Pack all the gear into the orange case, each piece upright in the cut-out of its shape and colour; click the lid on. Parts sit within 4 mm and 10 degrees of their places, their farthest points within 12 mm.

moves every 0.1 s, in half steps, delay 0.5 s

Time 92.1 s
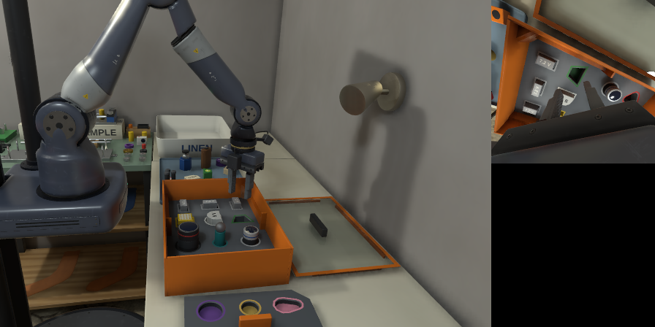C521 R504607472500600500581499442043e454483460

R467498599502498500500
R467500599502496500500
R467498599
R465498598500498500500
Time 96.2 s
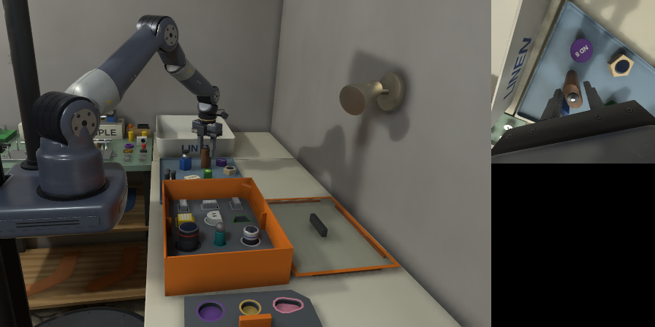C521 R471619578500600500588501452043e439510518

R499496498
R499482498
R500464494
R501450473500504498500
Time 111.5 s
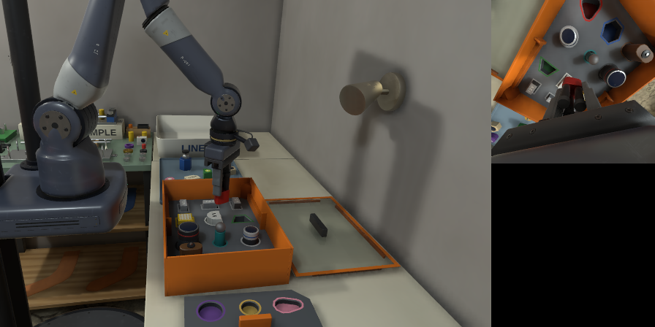C521 R495599453499600501465501406036e441475451

R546548439
R531542460498498500500
R515532481
R506520493
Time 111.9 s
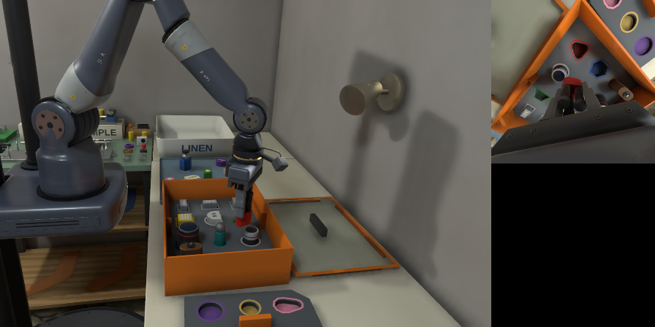C521 R509604434499600500468500405036e452481443

R503512497
hold
hold
R498498500
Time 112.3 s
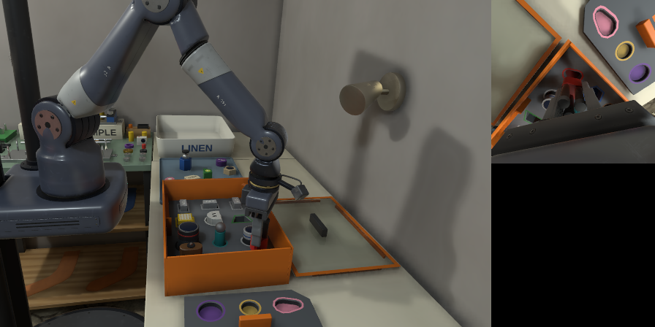C521 R518613423500600500470500405036e463491435

hold
hold
hold
R498498501
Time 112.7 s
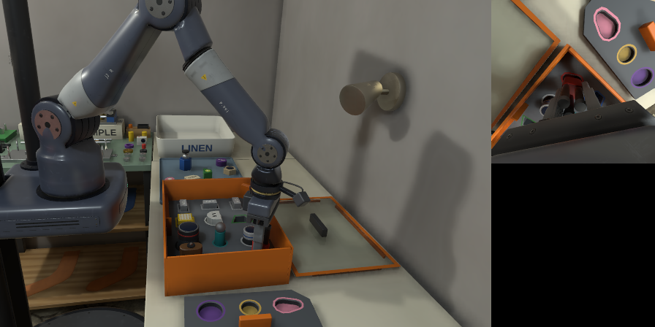C521 R518615422500600500470500405036e465493434

hold
R498498501
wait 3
R500500500
R500504500
R500506500
R500508500
R498508500
R498508500
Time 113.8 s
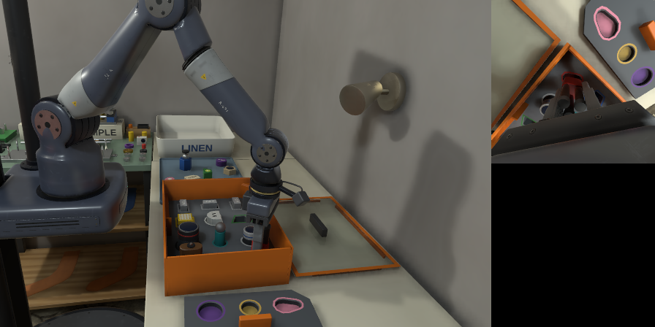C521 R518615422500600500470500405036e465493435

R498508500
R498510500
R498508500
R498508500
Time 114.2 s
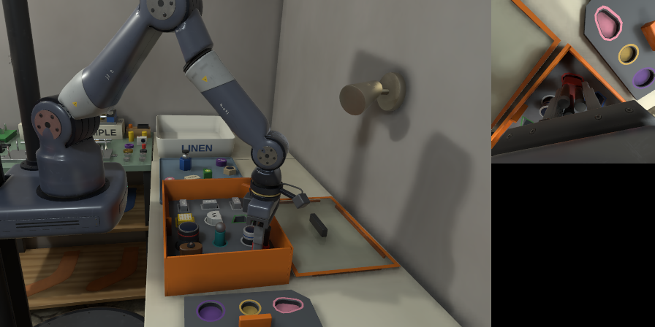C521 R519617422500600500470500405036e466494434

R498508500
R498508500
R498508500
R500508500
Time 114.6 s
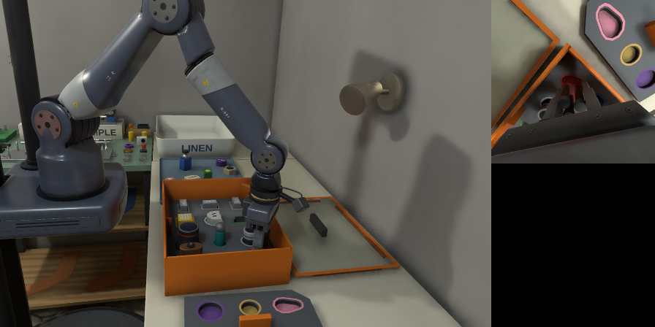C521 R518619422500600500470500405036e467495434

R500508500
R498508500
R498508500
R498506500
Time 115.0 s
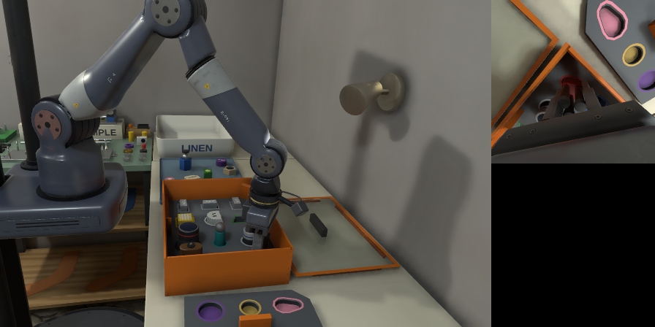C521 R518621422500600500470500405036e468496434

hold
hold
hold
R498498501500498500511
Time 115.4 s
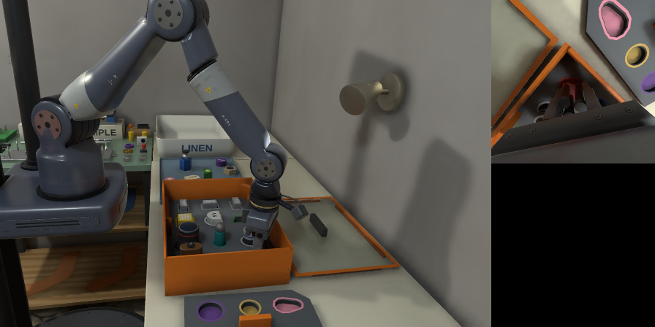C521 R518624422500600500470500405036e469498434

hold
R500498500500500500500
hold
R498492500
R498476500
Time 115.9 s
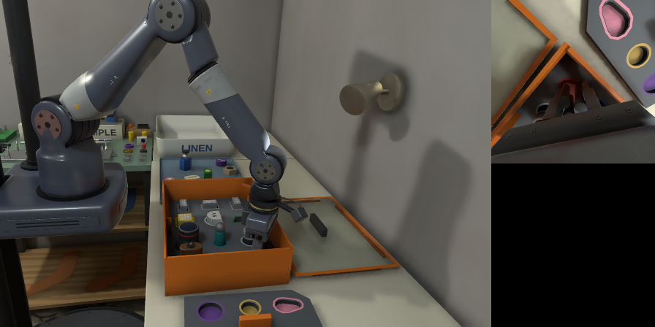C521 R518624422500600500470500405036e470498433

R498452500
R498430500
R496426509500502500500
R490438524500506500500
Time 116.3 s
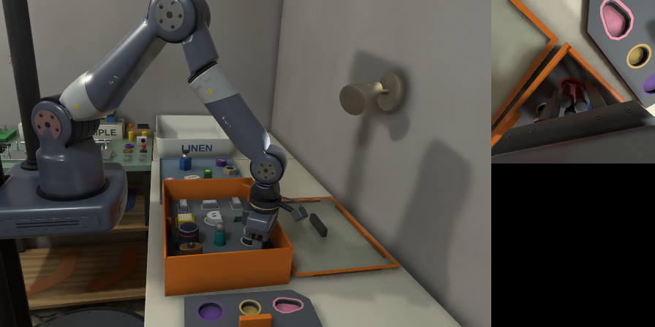C521 R519624422500600500470500404047e470498434

R482462549500512500500
R473480576500520500500
R467492591500524500500
R464494596500524500500
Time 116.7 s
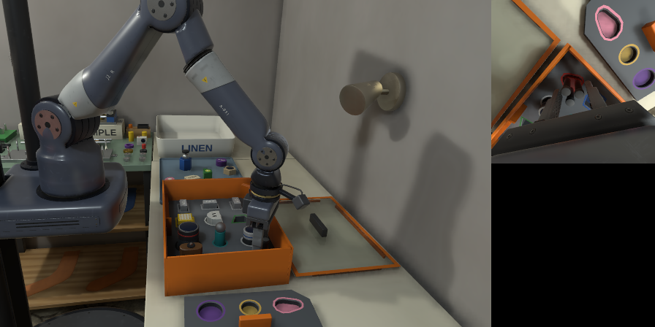C521 R518615422500600500470500404047e465493435

R462496596500524500500
R464496596500526500500
R463496598502526500500
R463494600502526500500
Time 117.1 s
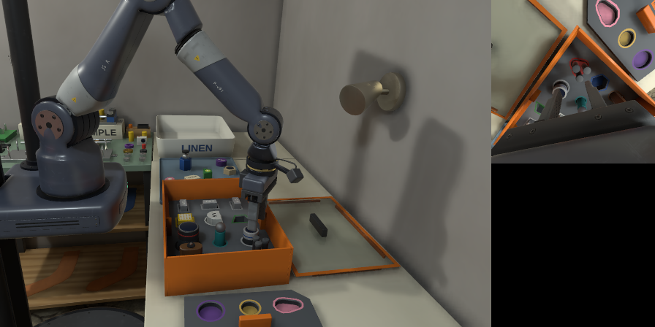C521 R515606432500600500462500408047e458486441

R461496597500526500500
R463496598500526498500
R464496596502526499500
R464496596502524500500
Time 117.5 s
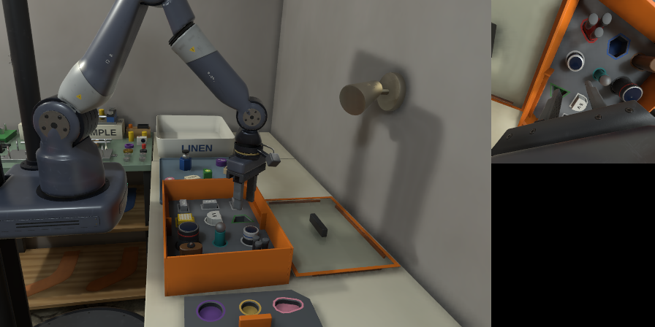C521 R507605454500600499445499417047e454482452

R464496596500524500500
R463498598500526500500
R465502596502526500500
R464510596502526500500
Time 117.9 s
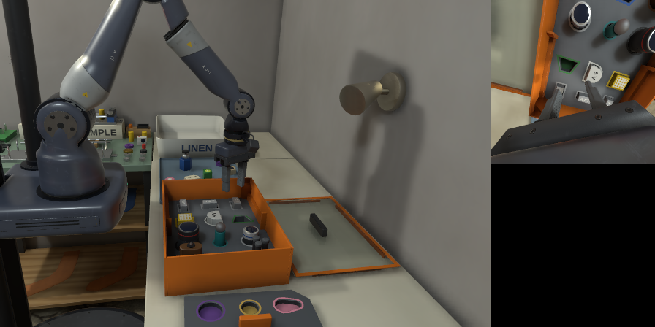C521 R500604476500600499430500429047e449480462

R464516594502526500500
R464522594502526500500
R466526593500524500500
R464528592500524500500
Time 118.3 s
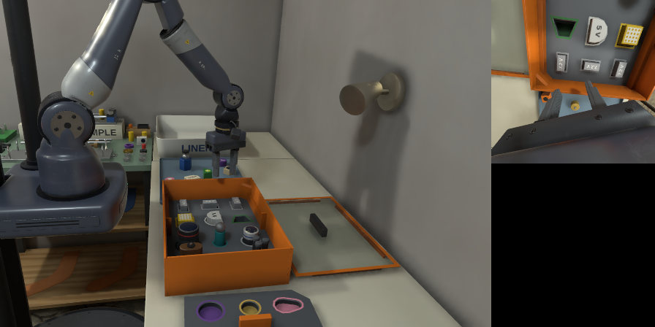C521 R492604498500600499417500444047e445480473

R466528586502524499500
R470526577502520499500
R477526560502516500500
R487524536502510500500
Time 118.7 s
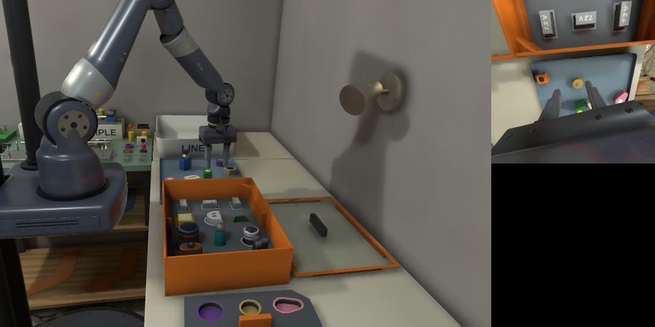C521 R485607519500600500408500461047e444484485

R494520515
R497512505500502500500
R498506501
hold
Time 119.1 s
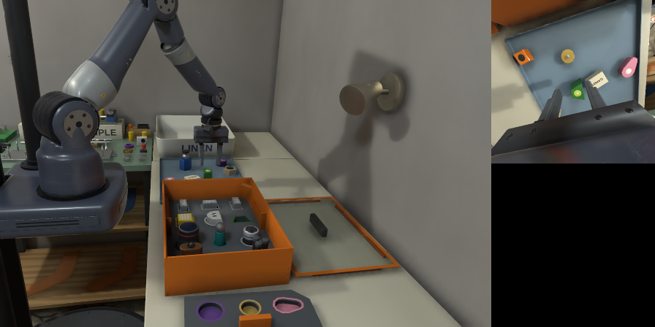C521 R478613539500600499403500477047e442491497

hold
hold
hold
hold
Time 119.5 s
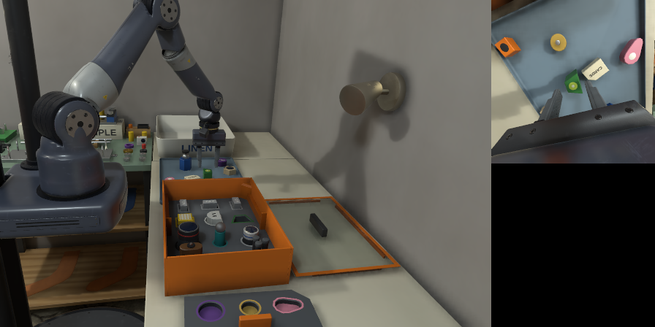C521 R476618544500600500402500482047e443495502

R501498496
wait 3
R499512498
R499526496
R499528496
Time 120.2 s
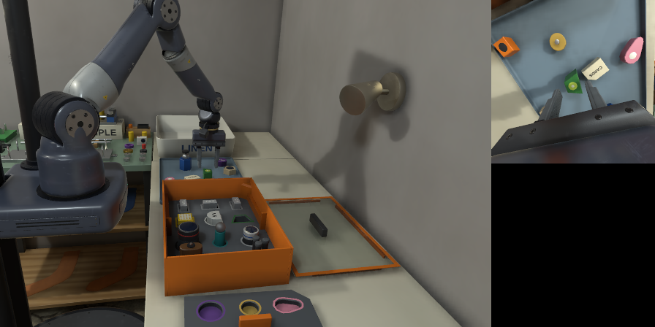C521 R476618544500600500402500482047e443495502

R499522498
R500512498
hold
hold
R499500498502500500471
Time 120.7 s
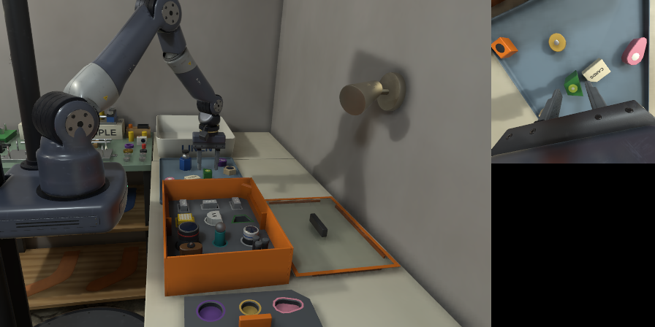C521 R476621544500600500402500482047e444496503

hold
R499498498
hold
hold
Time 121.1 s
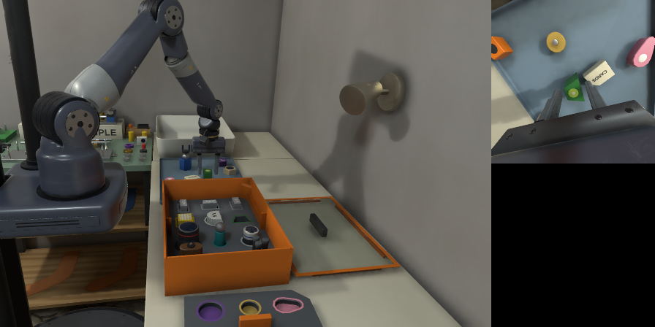C521 R476624544500600500402500482047e445498504

hold
R500496500
R500482500
R501464496500498500500
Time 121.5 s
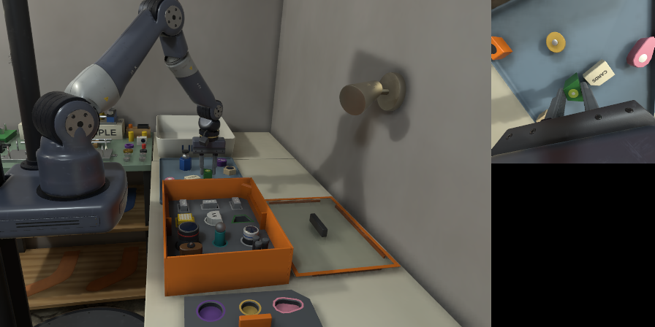C521 R476625544500600500402500482030e445498504

R504448483500490500500
R512440470500482500500
R519444455500474500500
R522456446500468500500
R525462440500464500500
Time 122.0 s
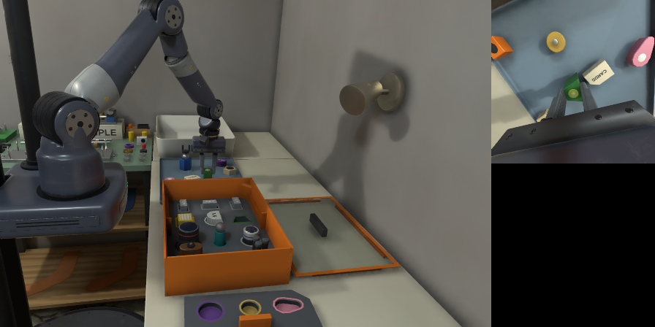C521 R476623544500600500402500482029e445497504

R525464440500464500500
R525464440500464500500
R525464440498464500500
R526464438498462500500
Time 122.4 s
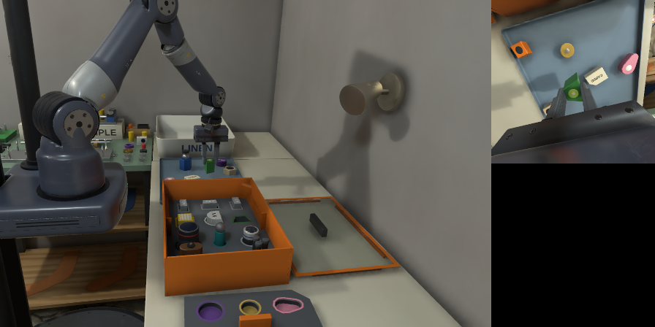C521 R478612538500600500405500469029e442490496

R526466438500462500500
R525470440500464500500
R525474440500464500500
R525482442500464500500
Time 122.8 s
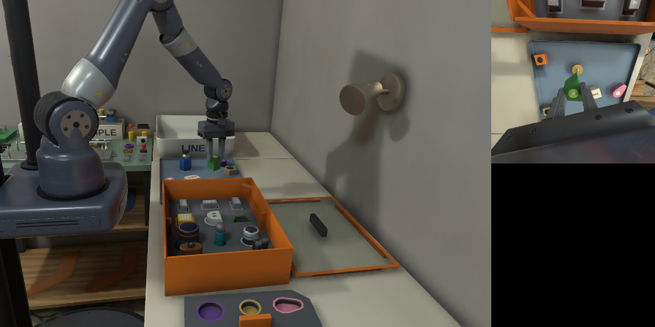C521 R484604525500600501416500445029e442484486

R525490440500464500500
R525498440500464500500
R525504440500462500500
R526514438500462500500
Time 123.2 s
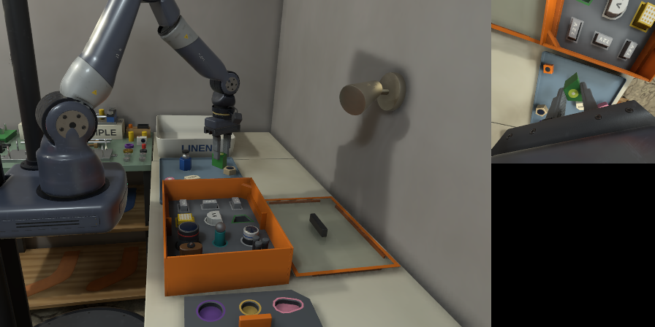C521 R490597512500600500435500424029e441479477

R526524438500464500500
R525530440498464500500
R525534440498464500500
R523536440500462500500
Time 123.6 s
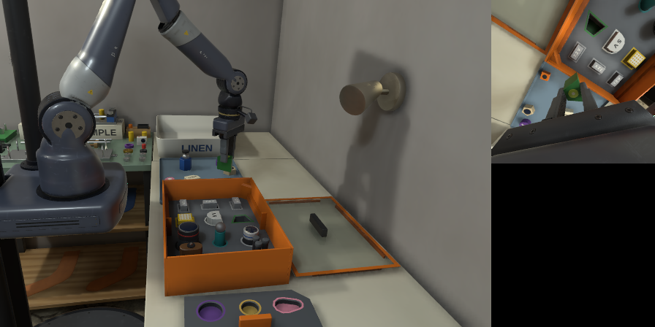C521 R495595499500600501458501409029e442478470

R523536442500464500500
R522540446500466500500
R520542452500470500500
R512538468500480498500
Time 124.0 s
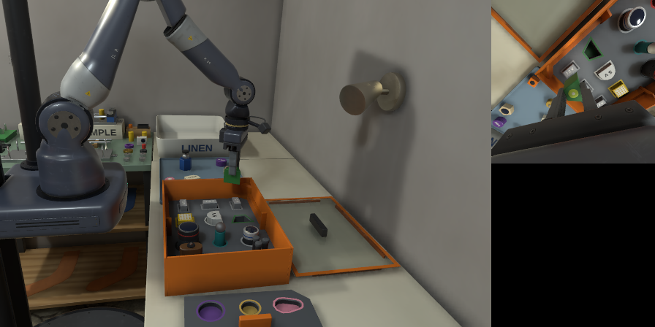C521 R501599486500600500485500401029e447479466

R506530483500490498500
R501518494
R499512498
R498504500500500500500
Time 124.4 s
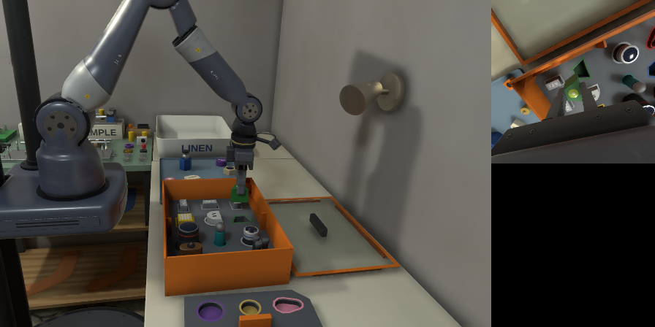C521 R506608474499600500512500401029e455484462

hold
hold
hold
hold
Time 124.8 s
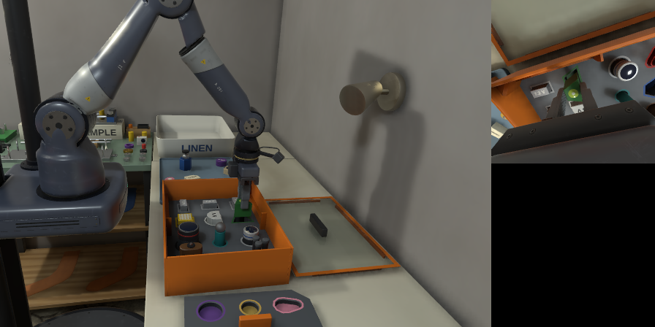C521 R508615469500600500522500402029e460488460

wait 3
R500502500
R500504500
R500506500
R500508500
R498510500
R498508500
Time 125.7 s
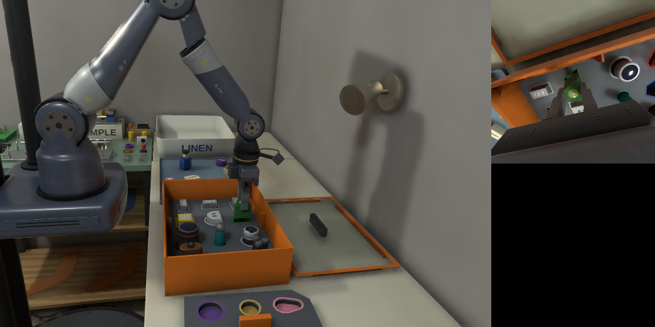C521 R508616469500600500522500402029e461488460

R498508500
R500508500
R500508500
R499508498
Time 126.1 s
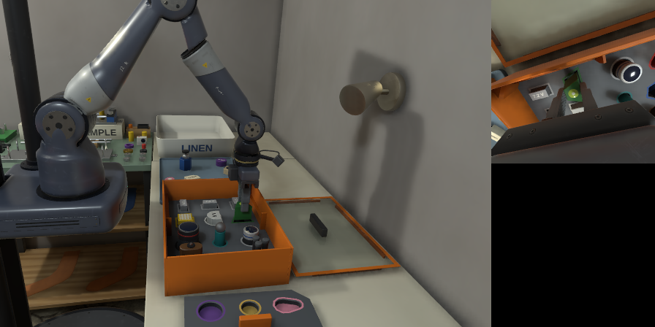C521 R508617469500600500522500402029e462489460

R499508498
R498508500
R498508500
R498510500
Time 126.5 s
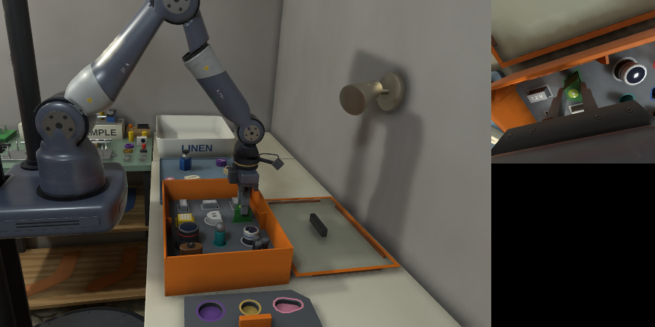C521 R508619469500600500522500402029e463490461

R500510498
R500508500
R498506500
R498504500
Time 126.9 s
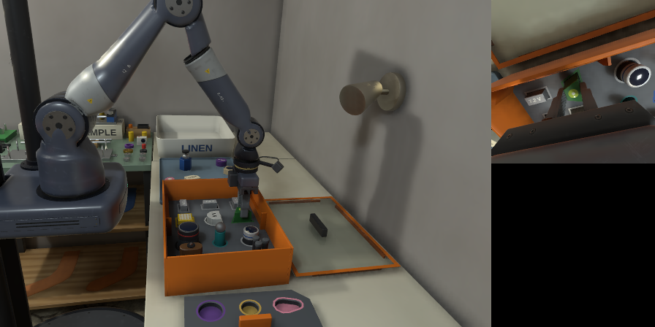C521 R508622469500600500522500402029e465492461

R499502498
hold
hold
R498500500500500500511
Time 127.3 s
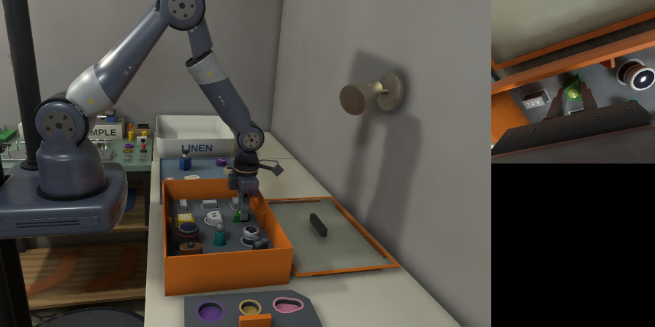C521 R508624469500600500522500402029e466493461

hold
hold
hold
hold
hold
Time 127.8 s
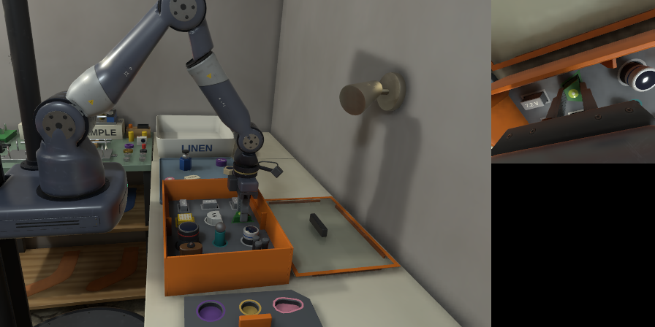C521 R508625469500600500522500402029e466494461

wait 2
R500496500
R498482501
R494466507
R483450527500498500500
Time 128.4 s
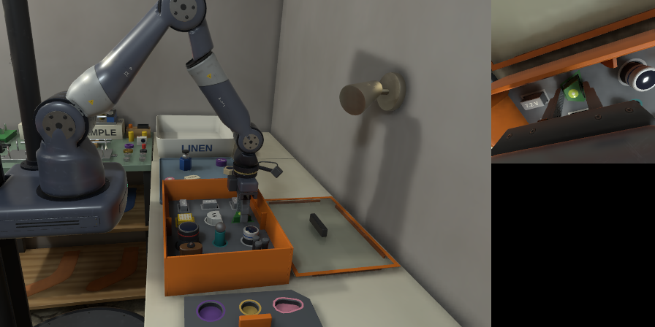C521 R508625469500600500522500402040e466494461

R471442548500496500519
R461440566500494500500
R454446575500494500500
R450462582500494500500
R447476590500494500500
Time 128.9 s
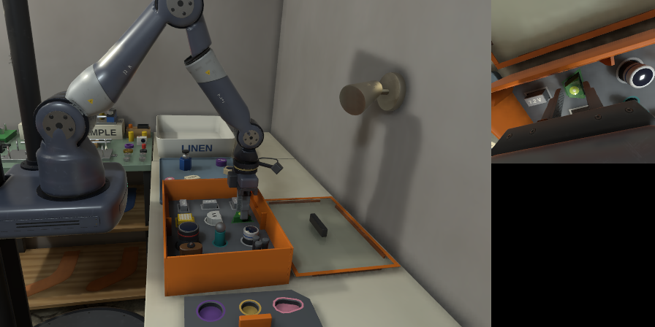C521 R508621470500600500522500402040e464491461

R446488592500494500500
R444496591501494502500
R446500592501494502500
R446502592502494500500
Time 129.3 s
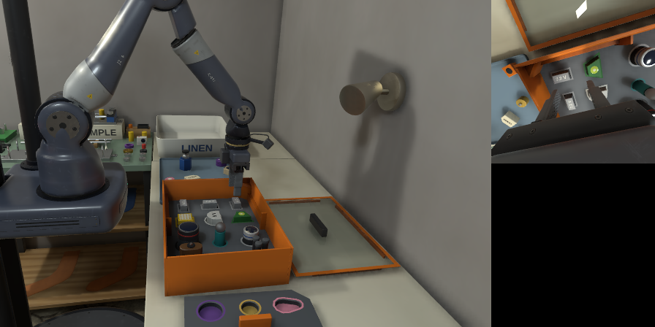C521 R500609484500600500525500403059e452483467

R446502594500494500500
R446502592500494500500
R446504594502492500500
R446504592502492500500
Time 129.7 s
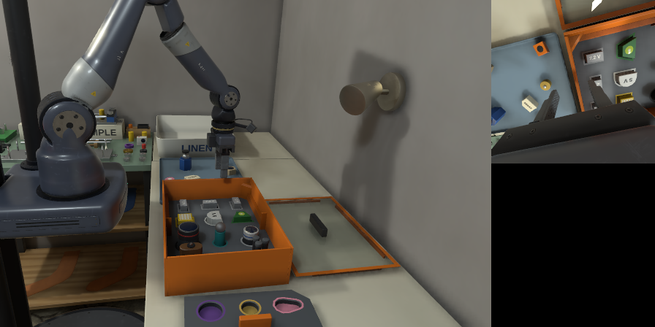C521 R489606504500600500530500405059e445481476

R446504592502494500500
R446502592502494500500
R446502592502494500500
R446504592500494500500
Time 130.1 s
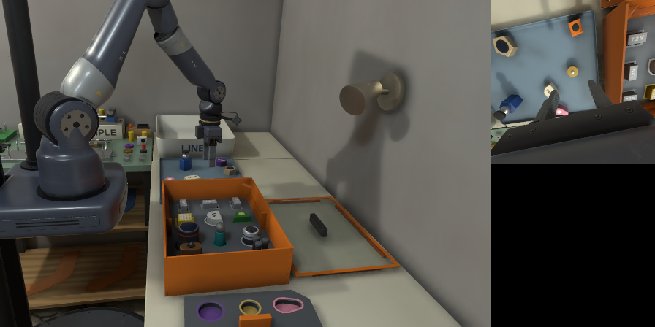C521 R477606525500600499534499406059e439483487

R450504584500494500500
R456504576502494500500
R468506554502496500500
R479508534
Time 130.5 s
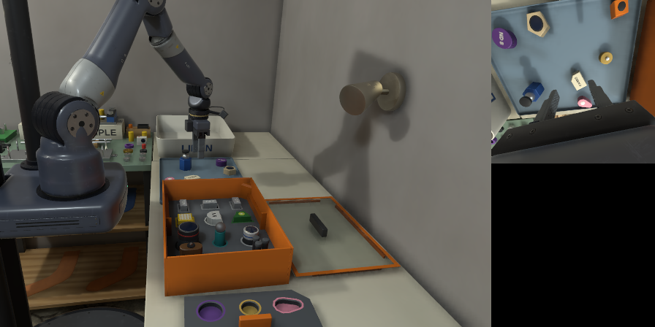C521 R466607546500600500539500408059e434487498

R489508518
R494506509500498500500
R497502503
hold
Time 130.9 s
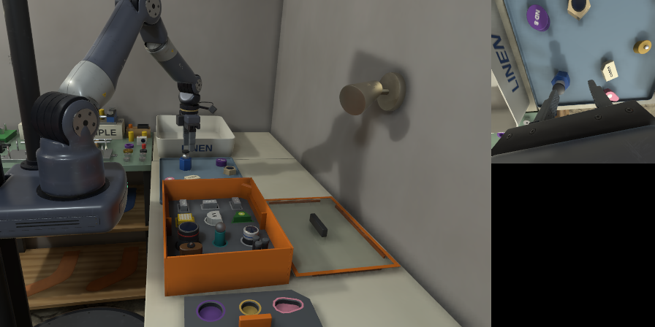C521 R455608565500600499543500410059e429493509

hold
hold
hold
R501498496
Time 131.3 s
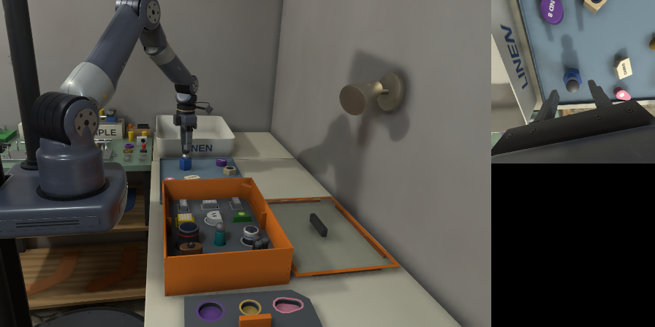C521 R452610571500600499544500410059e428496512

hold
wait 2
R499508496
R499520496502500500500
R500536498
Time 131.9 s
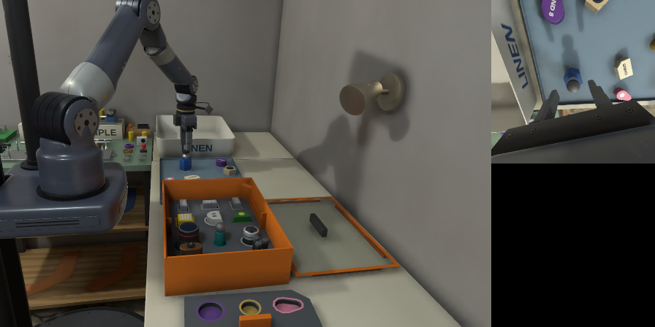C521 R452610571500600499545500410059e428496512

R500546498
R499544498
R499538498
R500528500
R500518498
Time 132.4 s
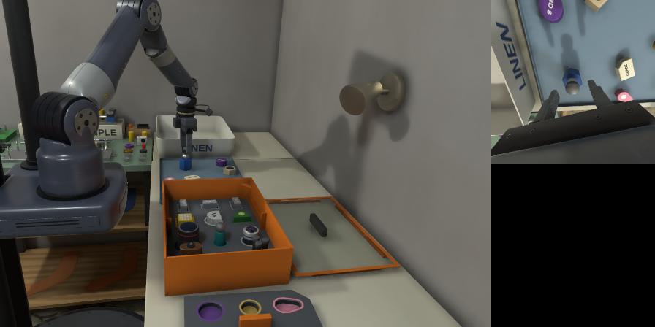C521 R452613570500600500545500410059e428497513

R499508498
hold
hold
R500498498500500500471
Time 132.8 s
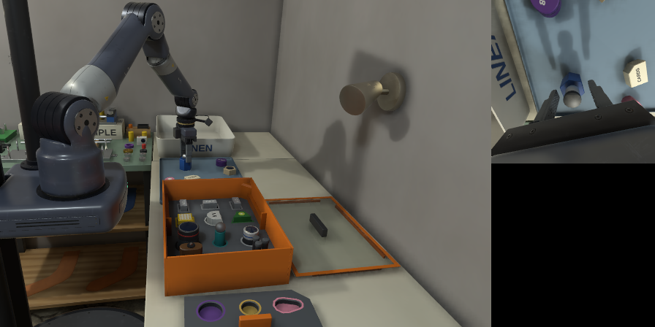C521 R452623571500600500544500410059e430502517

hold
hold
hold
hold
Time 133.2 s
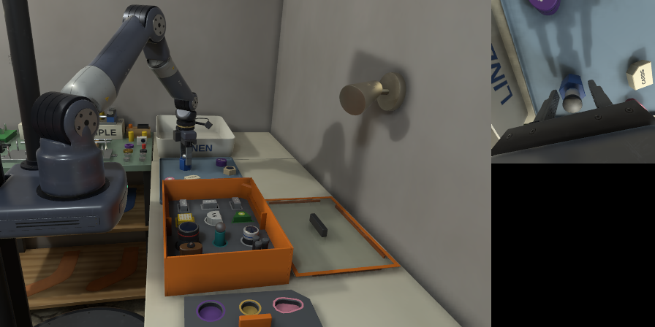C521 R452625571500600500544500410059e430504518

hold
R499496498
R500482498
R501466494
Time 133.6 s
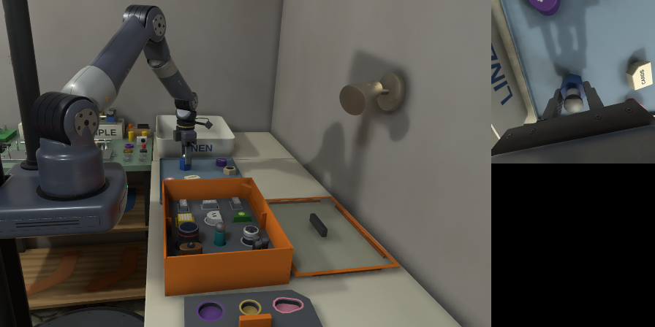C521 R452625571500600500544500410041e430504518

R508454477500502500500
R514450454
R522454429500504500500
R529464410
R531468403500504500500
R531468401500504500500
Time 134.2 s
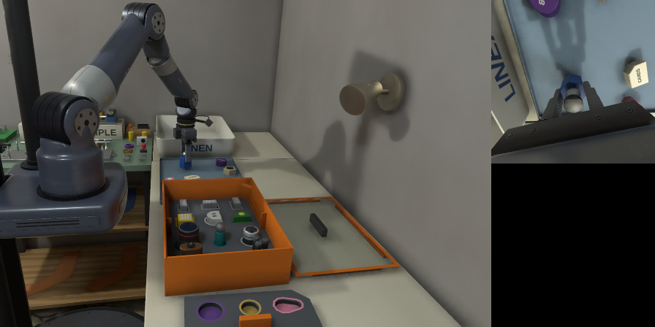C521 R452621570500600500544500410041e430502516

R531468403498504500500
R531468401498504500500
R533470401500506500500
R533468401
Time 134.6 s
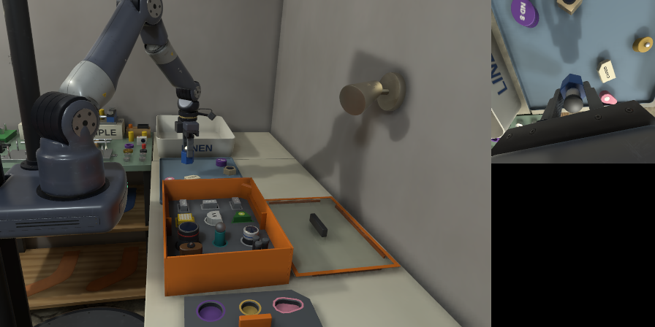C521 R457612556500600501542501409041e431491505

R531468401498504500500
R531470401498504500500
R533472401498504500500
R533476401500504500500
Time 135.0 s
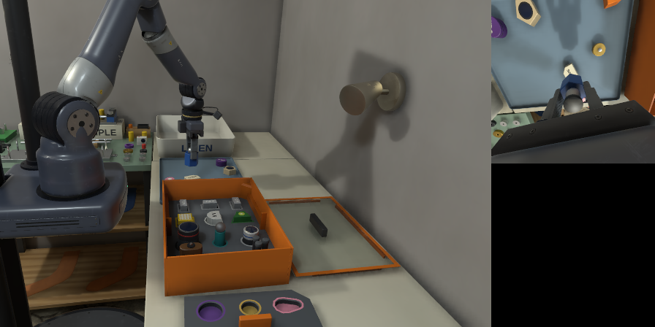C521 R463606535500600500539500408041e432482491

R534484399500506500500
R534492397
R534498397498504500500
R534502397498504500500
